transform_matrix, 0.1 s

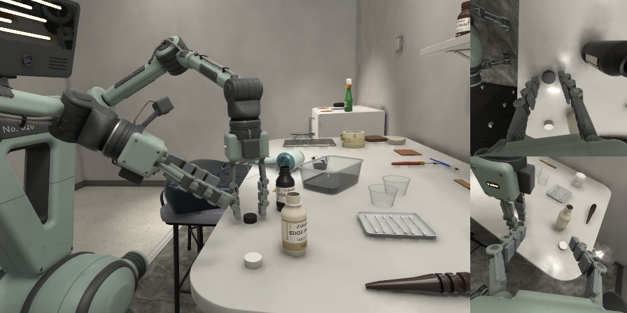R 587 -101 112, 74 36 -57, 44 -90 0, 91. L 620 20 32, 0 -1 -100, 92 39 0, 42. Camera 723 -550 267, -21 95 -21, 98 21 -6
right matrix: 0.515 0.439 0.736 0.587 0.251 -0.898 0.361 -0.101 0.819 -0.001 -0.573 0.112; gripper: 0.091
left matrix: -0.391 0.920 0.000 0.620 0.920 0.391 -0.007 0.020 -0.006 -0.003 -1.000 0.032; gripper: 0.042

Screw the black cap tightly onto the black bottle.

right matrix: 0.515 0.439 0.736 0.588 0.251 -0.898 0.361 -0.101 0.819 -0.001 -0.573 0.112
left matrix: -0.391 0.921 0.002 0.620 0.921 0.391 -0.008 0.020 -0.008 -0.001 -1.000 0.024
